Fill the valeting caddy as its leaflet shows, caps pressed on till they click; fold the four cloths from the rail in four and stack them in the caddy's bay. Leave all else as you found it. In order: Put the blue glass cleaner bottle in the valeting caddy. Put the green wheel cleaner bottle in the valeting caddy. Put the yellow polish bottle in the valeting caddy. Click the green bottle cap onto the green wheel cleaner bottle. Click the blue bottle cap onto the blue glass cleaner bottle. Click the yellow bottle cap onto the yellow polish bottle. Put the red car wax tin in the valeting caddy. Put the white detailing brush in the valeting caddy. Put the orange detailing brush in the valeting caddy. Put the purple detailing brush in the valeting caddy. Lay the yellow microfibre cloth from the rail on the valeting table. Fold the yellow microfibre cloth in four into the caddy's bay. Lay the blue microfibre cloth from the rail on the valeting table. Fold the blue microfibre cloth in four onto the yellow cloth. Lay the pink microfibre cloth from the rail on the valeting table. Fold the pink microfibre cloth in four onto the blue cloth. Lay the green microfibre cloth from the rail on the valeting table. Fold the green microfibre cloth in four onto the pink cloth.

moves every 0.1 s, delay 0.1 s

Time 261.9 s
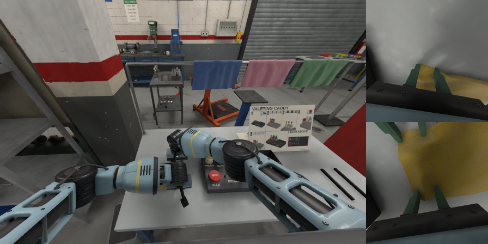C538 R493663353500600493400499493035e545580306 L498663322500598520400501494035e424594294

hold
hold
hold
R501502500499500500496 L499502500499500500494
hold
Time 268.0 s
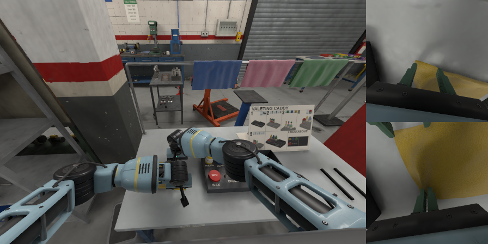C538 R494663353500600493400500494006e545580306 L498660321499598519400500494050e423592295

L499502507
L500503507
L500504504
L500505502
L500505501
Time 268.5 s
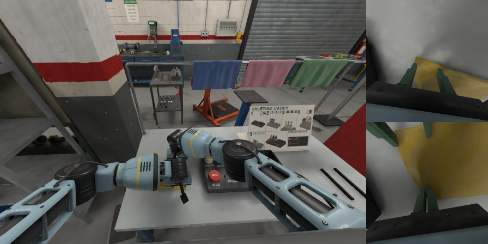C538 R494663353500600493400500494006e545580306 L498661324499598519400500494050e424592295

L500505500
L500505500
L500504501
L500503501
hold
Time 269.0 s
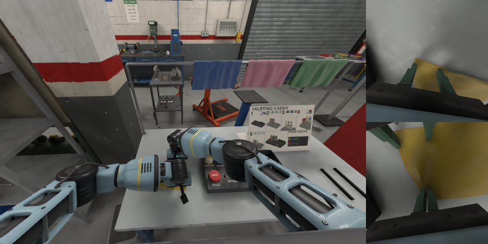C538 R494663353500600493400500494006e545580306 L498663325499598519400500494050e424593295

hold
L499502500500500501494
hold
hold
L499502500500500500494
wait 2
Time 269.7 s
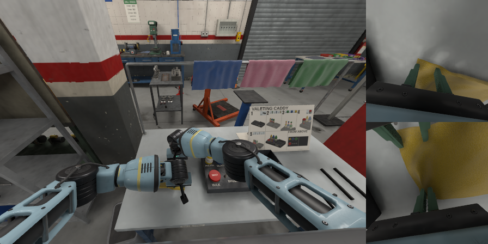C538 R494663353500600493400500494006e544580306 L498663324499598520400501494038e424593295

hold
L499502500499500501494
hold
hold
hold
L499502501500500500494
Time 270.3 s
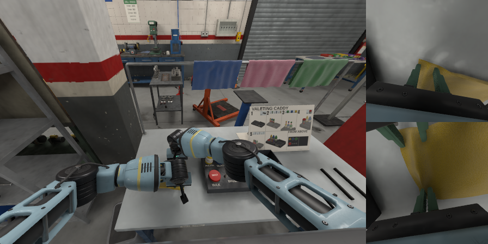C538 R494663353500600493400500494006e545580306 L498663324499598519400500494032e424593295

hold
L499502500
hold
L499502500500500501494
hold
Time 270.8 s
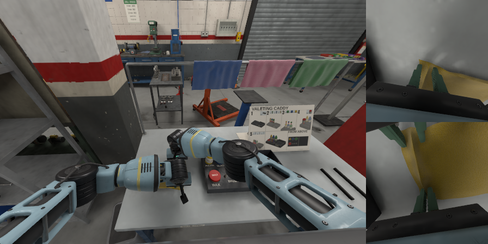C538 R494663353500600493400500494006e545580306 L498663324499598519400501494021e424593295

hold
hold
L500502500500499500494
hold
L500502500500500500497
hold
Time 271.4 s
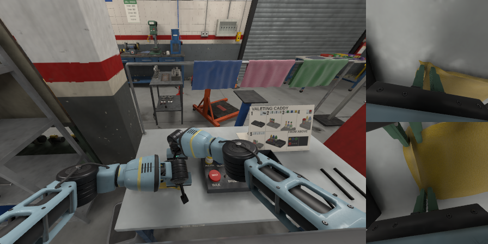C538 R494663353500600493400500494006e545580306 L498663325499598519400500494015e425593295

L499502500500500500497
hold
L500502500499500500497
hold
L500502499500500500497
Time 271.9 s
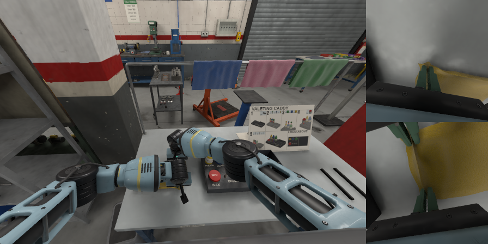C538 R494663353500600493400500494006e545580306 L498663325499598519400500494004e425593295

hold
hold
hold
hold
L499502499499500500504
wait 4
R500500500 L499500499
R500498500 L499498499e499496503
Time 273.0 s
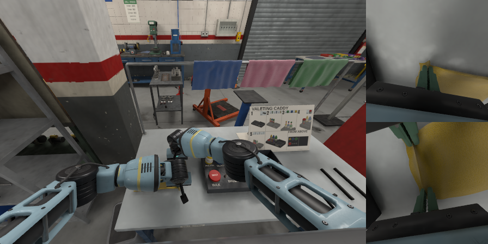C538 R494663353500600493400500494006e545580306 L497663325499598520400500494002e424593295

R499494500 L498494499
R498489500 L498489499
R497485500 L497484500
R497483500 L496482500
R497481500 L496481499
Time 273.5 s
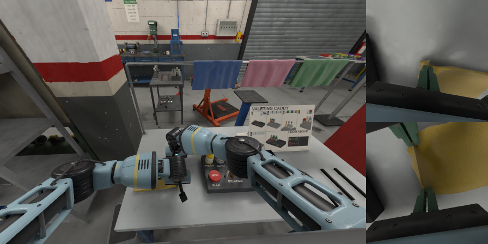C538 R492657353500600493400500494006e546577308 L496657324499598519400500494002e423590296

R496480499 L496480499500500500500
R496478499500500501500 L496477500500500498500
R496477499499500503500 L496476500500500497500
R496474500499500505500 L496474500500500496500e487487502
R496472500499500505500 L497472500500500495500e486486502
